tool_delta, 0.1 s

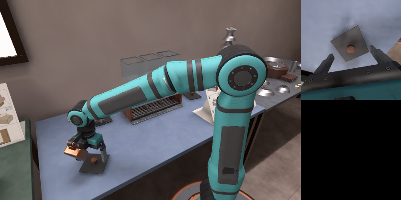R -262 605 559, 0 100 0, 94 0 -35, 110. Base. Camera 668, 0 50 86, 100 1 0

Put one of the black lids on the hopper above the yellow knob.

R500500500500500500460 B500500500
